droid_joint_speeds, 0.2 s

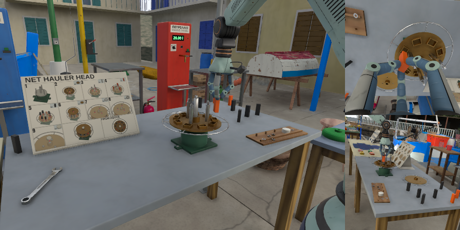R joints 27 25 89 7 58 -82, 476 -231 207, 3 2 -100, 62 79 3, 17, tips 0 -12 143, 18 7 145, -17 6 145. Torso joints 268. Base. Camera -1 500 403, 67 -67 -31, -70 -71 2

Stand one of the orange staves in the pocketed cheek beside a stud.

[-0.06, 0.01, 0.12, -0.02, -0.16, 0.14, 0.98, 0.000, 0.000, 0.000, 0.000, 0.000, 0.000, 0.000, 0.000, 0.000, 0.000, 0.000, 0.000, 0.00]
